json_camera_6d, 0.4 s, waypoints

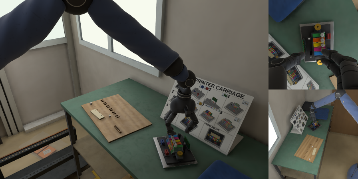R 215 190 958, 0 88 47, -100 0 0, 49, tips 0 -37 176, 15 34 177, -15 35 178. Base. Camera 736, -1 -88 -47
{"arm": {"position": [0.215, 0.190, 0.958], "rotation": [0.006, 0.467, -0.884, -1.000, 0.004, -0.005], "gripper": 0.049, "thumb": [0.000, -0.037, 0.176], "index": [0.015, 0.034, 0.177], "middle": [-0.015, 0.035, 0.178]}, "base": [0.000, 0.000, 0.000]}

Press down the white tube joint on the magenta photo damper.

{"arm": {"position": [0.213, 0.198, 0.962], "rotation": [0.007, 0.468, -0.884, -1.000, 0.007, -0.004], "gripper": 0.050, "thumb": [0.000, -0.037, 0.176], "index": [0.015, 0.037, 0.178], "middle": [-0.015, 0.035, 0.178]}, "base": [0.000, 0.000, 0.000]}
